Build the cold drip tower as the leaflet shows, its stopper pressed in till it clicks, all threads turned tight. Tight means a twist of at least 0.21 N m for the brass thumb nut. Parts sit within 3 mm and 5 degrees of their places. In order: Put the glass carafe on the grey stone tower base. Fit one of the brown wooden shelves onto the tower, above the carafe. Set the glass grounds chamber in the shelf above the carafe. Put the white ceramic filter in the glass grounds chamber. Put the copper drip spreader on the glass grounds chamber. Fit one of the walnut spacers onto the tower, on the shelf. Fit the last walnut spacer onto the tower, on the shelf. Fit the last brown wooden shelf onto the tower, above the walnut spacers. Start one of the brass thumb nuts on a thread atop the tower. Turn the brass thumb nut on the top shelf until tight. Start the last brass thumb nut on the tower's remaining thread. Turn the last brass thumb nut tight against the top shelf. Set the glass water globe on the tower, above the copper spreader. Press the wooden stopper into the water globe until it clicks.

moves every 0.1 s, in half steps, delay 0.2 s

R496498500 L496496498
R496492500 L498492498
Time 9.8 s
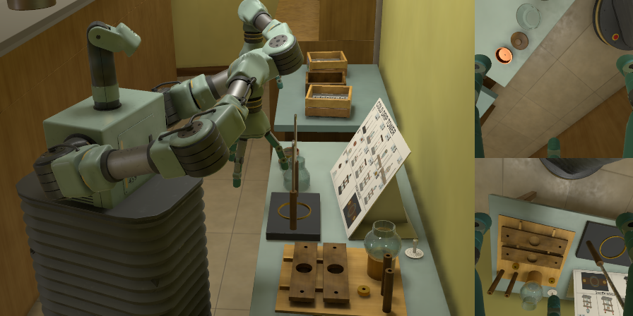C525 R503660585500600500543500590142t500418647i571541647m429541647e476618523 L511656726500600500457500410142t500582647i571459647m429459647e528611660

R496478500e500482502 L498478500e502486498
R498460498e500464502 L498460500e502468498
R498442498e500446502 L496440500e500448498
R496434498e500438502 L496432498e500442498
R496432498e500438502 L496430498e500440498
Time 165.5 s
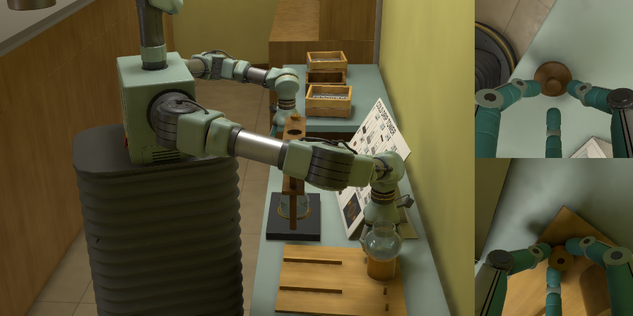C525 R585726591500600500494500400023t500488646i520512646m480511646e542640542 L538716738500600500553500585034t500525646i521487646m478487647e475649768

hold
Rt500510495
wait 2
R490490500
R478484502
R454484505
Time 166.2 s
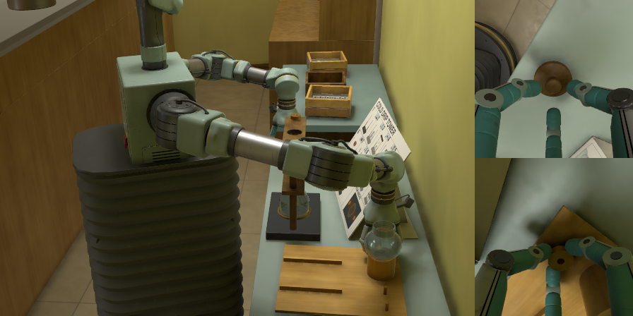C525 R585726591500600500494500400022t500488645i520512646m481510646e542640542 L538716738500600500553500585034t500525646i521487646m478487647e475649768

R430488507
R410492509
R402494511
R402496511i484490492m516493493
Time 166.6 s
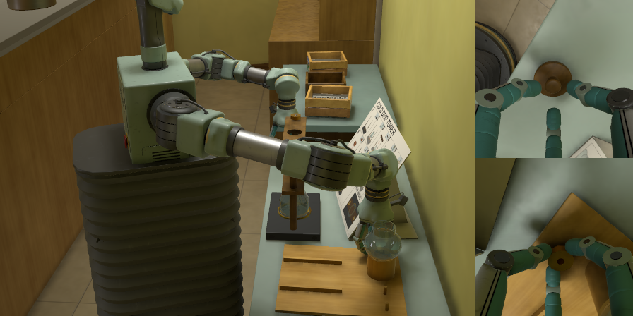C525 R580725592500600500494500400022t500488645i520512646m481510646e540639539 L538716738500600500553500585034t500525646i521487646m478487647e475649768

R412498511
R434506507
R458510505
R480510502
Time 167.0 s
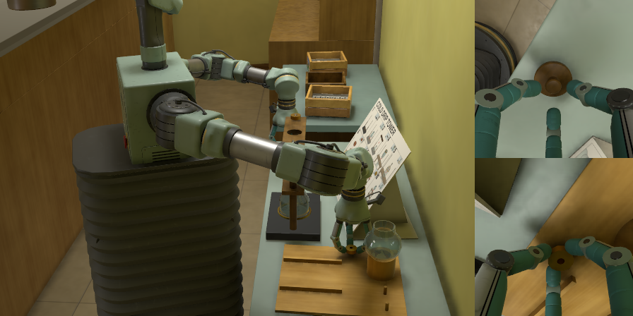C525 R564724593500600500494500400022t500488645i520511646m481511646e537639533 L538716738500600500553500585034t500525646i521487646m478487647e475649768

hold
R496502500
hold
hold
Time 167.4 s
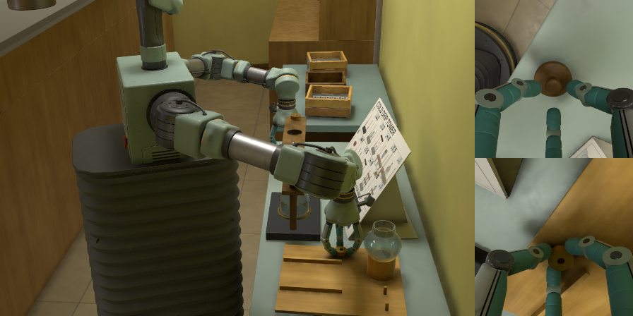C525 R561726594500600500494500400022t500488645i520511646m481511646e537640533 L538716738500600500553500585034t500525646i521487646m478487647e475649768

hold
Rt500507497i487493495m512494495
Rt500502499i495498499m504498499
Rt500499500i501500500m499500500
Rt500498500i502501500m498501500
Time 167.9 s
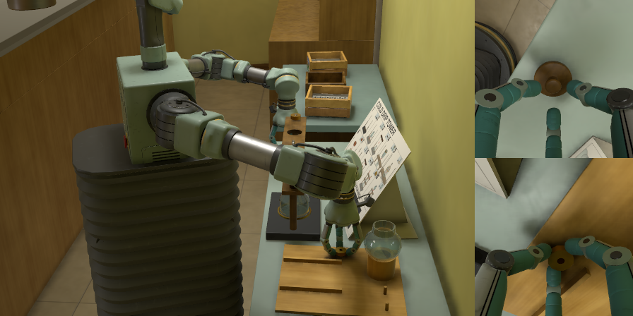C525 R561726594500600500494500400022t500488646i521511646m481511646e537640533 L538716738500600500553500585034t500525646i521487646m478487647e475649768

Rt500497500i503502500m497502500
Rt500496500i503502500m497502500
Rt500488500i506504500m494504500
Rt500488500i503502500m497502500
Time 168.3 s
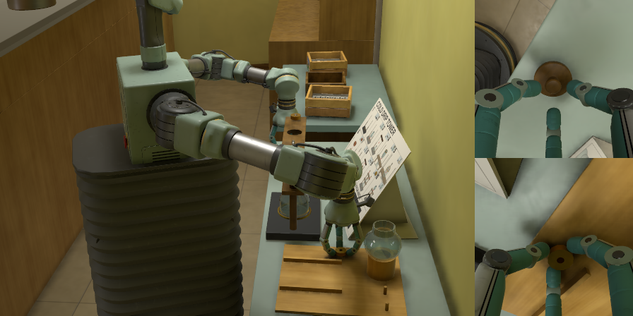C525 R561726594500600500494500400028t500485646i523513646m478512646e537640533 L538716738500600500553500585034t500525646i521487646m478487647e475649768

Ri500501500m500501500
Ri497499500
R498498498
R496498490
